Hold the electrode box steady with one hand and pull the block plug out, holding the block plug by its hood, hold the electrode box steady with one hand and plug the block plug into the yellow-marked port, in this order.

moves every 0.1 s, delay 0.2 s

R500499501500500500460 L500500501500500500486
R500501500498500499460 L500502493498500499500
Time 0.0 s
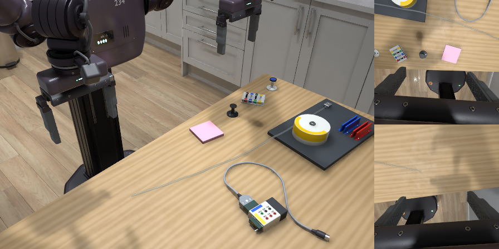C538 R452602384500600500426500432110e388532423 L534596463500600500426500432110e515523539

R502504498495501496460 L502507479496501497500
R505506495492502494500e484505498 L503512465494502495500
R506508493490502492460e481507497 L503515453492502494500
R507509493489502491460 L504516448491503493500e507519466
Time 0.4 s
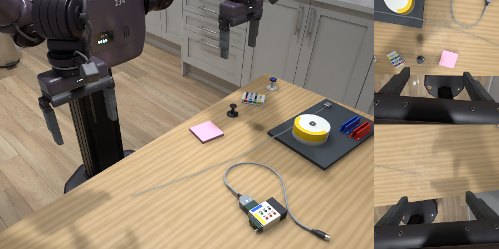C538 R453603383504600495426500433098e385533422 L535598456503600496426500433096e516524536

R507509493489502490500 L505517446490503493500e509524465
R507508493489502490500 L505517446490503492500e507525466
R507507494489502491500 L505516447489503492500e504526466
R507507494488501491500 L505516447489503492500e502529467
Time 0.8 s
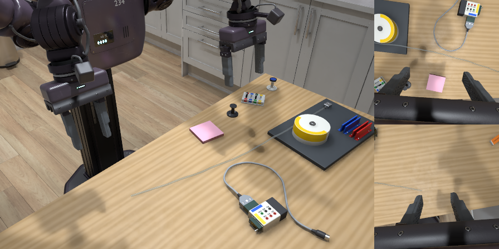C538 R456608379517596478423499436050e375537420 L537606432513598483423499436096e519532523

R506507494488501491500 L506516447488503491500e499529467
R506506494489502491500 L506515447488503491500
R506506495489502491500 L505515447488503491500e492530469
R505505496490502492500 L505513452489503492500e490528473
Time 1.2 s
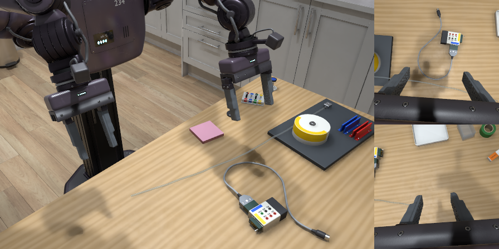C538 R460611375529588462422499438050e368542419 L539613408523592468420499440096e519543508

R504504497492502493500 L504511462490503493500
R503502499494501495500 L503505477493502495500
L501501492
R500498502
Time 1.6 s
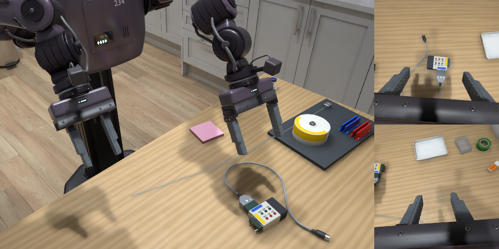C538 R462614373538578449420500440050e363547418 L541619389531583454417500444096e515553497

hold
hold
hold
hold
R500498503 L500499503
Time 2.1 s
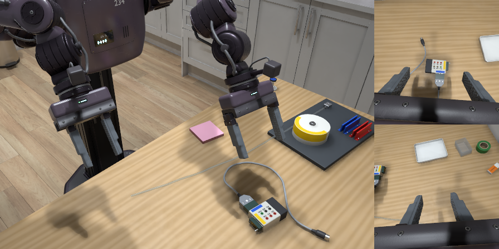C538 R462614373538576448420500440050e362548418 L541619387532582453417500444096e515555496

hold
L500499503
hold
hold
R500500501
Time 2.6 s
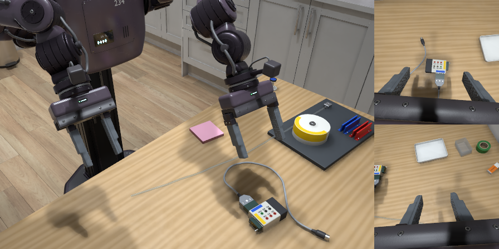C538 R462614373538576448420500440050e362548418 L541619388532582453417500444096e515555496

R500504501e502504499 L500503502e498507497
R500510502e502511499 L500510502e498514497
R499516502e502517499 L500517502e498520497
R500521501e502520499 L500522502e499524497
R500524501e503522498 L500525502e500526497
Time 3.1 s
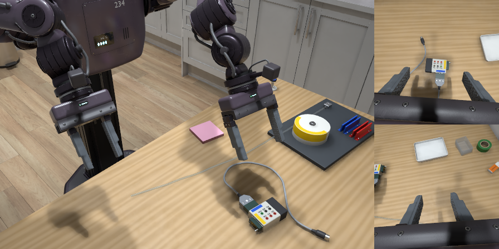C538 R462616373539576448420500440050e362550418 L541622388532582453417500444096e515557496

R500522501e503521498 L500522502e499524497
R500519502e502519499 L500519502e498522498
R500518502e502519499 L500518502e498522498
R500518502e502519499 L500518502e498523497
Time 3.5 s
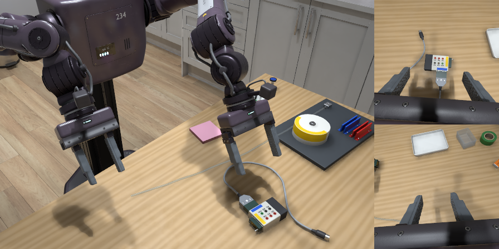C538 R462627373538577448420500440050e363560417 L541632388532582453417500444096e515567496

R500519501e502519499 L500519502e499523497
R500518501e502519499 L500519502e498522497
R499518501e502520499 L500519502e498522498
R499518501e502519500 L500518501e498522497
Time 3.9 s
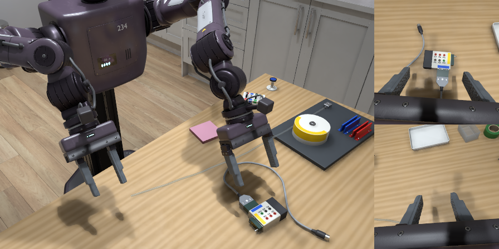C538 R462636373539576448420500440050e363568417 L541641388532582453417500444096e516575496

R500517502e502518500 L500517501e498522497
R500513502e502517500 L500513502e497520498
R500506501e502512500 L500506502e497513498
hold
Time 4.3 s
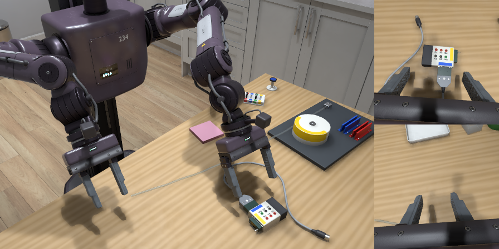C538 R462644373539576448420500440050e362577417 L541650388532582453417500444096e515584496

R500499502
hold
L500501502
hold
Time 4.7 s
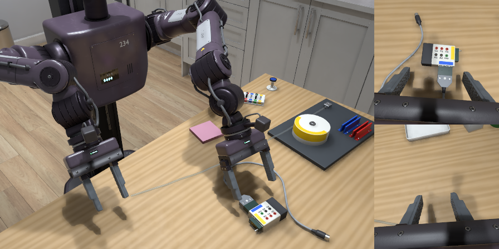C538 R462646373539576448420500440050e362580418 L541651388532582453417500444096e515587496

L501504499
L504509494
L506514490500501499500e493521486
L506516489e492524485
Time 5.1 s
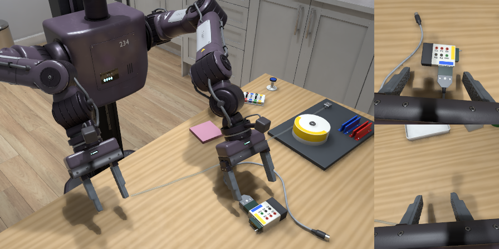C538 R462646373538576448420500440050e362580418 L542652387532582453417500444096e515587496

L505514492
L504508495499500500460
L502504498499500500460
L501501501500500500460
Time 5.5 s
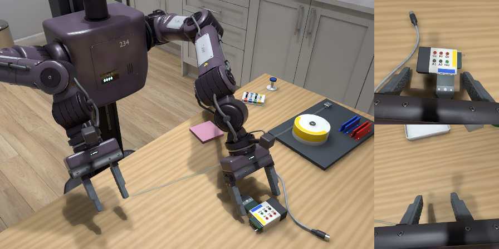C538 R462646373538577448420500440050e362580418 L544659382532582453417500445096e512595490

hold
L500499502500500500460
L499499502500500500460
L499499502500500500490
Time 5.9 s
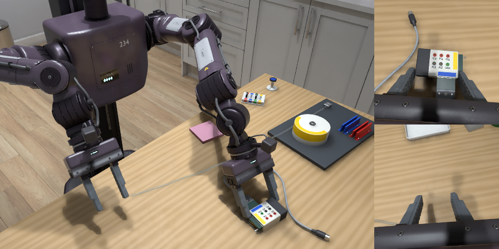C538 R462646373538576448420500440050e362580418 L545660381532582452417500445075e511597489

L494499503500500500490
L485499503500500500490
L474498504
L465498504500499500500
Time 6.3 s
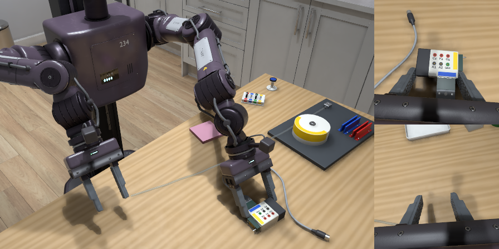C538 R462646373538577448420500440050e362580418 L543660382532582452417500445074e511596489

L461498504
L460499504
L460500504
L460499504e486496495
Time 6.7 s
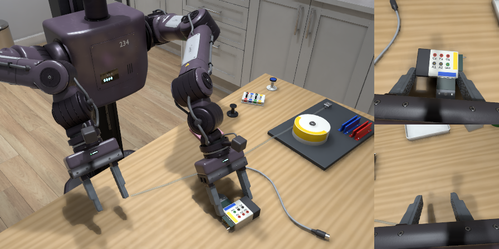C538 R462646373538577448420500440050e362580418 L527660382532582453417500444074e510593490

L460499504499499500500
L460500504
L467500503e489508491
L475500502500500500516e494513493
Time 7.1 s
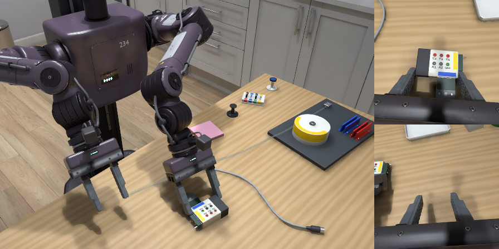C538 R462646373538577448420500440050e362580418 L509660383533582452418500443074e505591488

L486500502e496511494
hold
hold
hold
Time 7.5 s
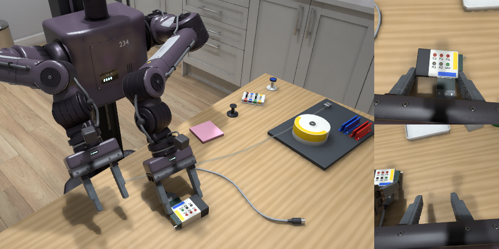C538 R462646373538577448420500440050e363580418 L500660384533581453418500443074e502594486

hold
hold
L500495502
L500488502
L500481502
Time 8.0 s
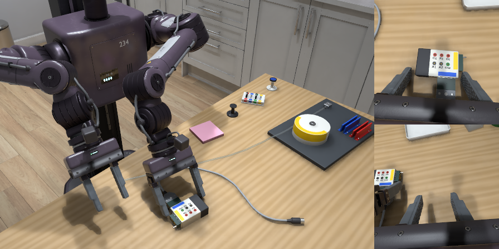C538 R462646373538577448420500440050e363580418 L500660384533582453418500443090e502594486

L500478502500500500480
R503500504 L501483501500505500500
R508501507 L503493501500513500500
R514502511 L507499500500522500500
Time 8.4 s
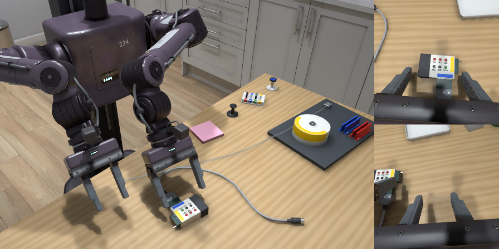C538 R462646373538576448420500440050e363580418 L500652384532582452417500444090e501591486

R518503514500501500500 L508501500500529501500e531499517
R519504515 L508500501500532501500
R519504515e524494496 L507499502500533500500
R519504515500501500500e524500493 L506500502500533500500
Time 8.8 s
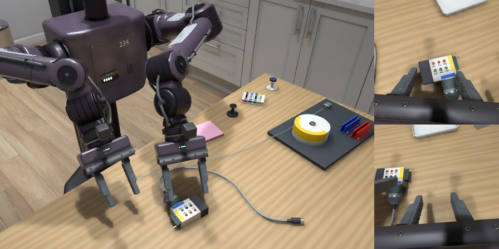C538 R469648378538577448419500441050e369576417 L503652383513582444403500477070e512590493

R519505515e525503492 L507501502500533500500
R519505515e524505492 L508500502500533500500
R519503515e525506492 L509500503500532500500
R519503515500501500500e526506493 L508500504500532500500
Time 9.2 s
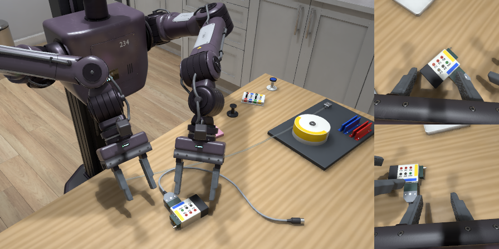C538 R477650384537577448419500442050e379575415 L506652383484582445404500528070e521591498

R519504515e527504495 L508500504500533500500
R517504514e524501499 L507500505500529500500
R514503511e520502499 L505499505500524500500
R509501508e513505498 L503498505500515500500
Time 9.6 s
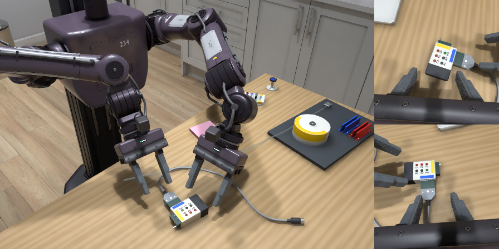C538 R486652390537577447418500443050e390577412 L510653384460582459429500570070e515594493

Re507504498 L500499504500506500500
hold
hold
hold
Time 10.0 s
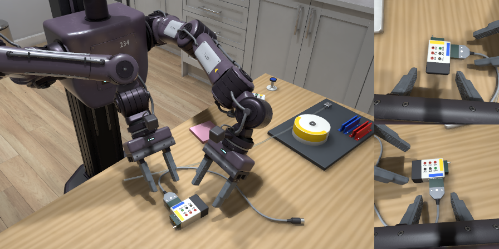C538 R489653393537577447418500443050e395578412 L511652385453582468443500582070e507600486

hold
hold
L499499504
hold
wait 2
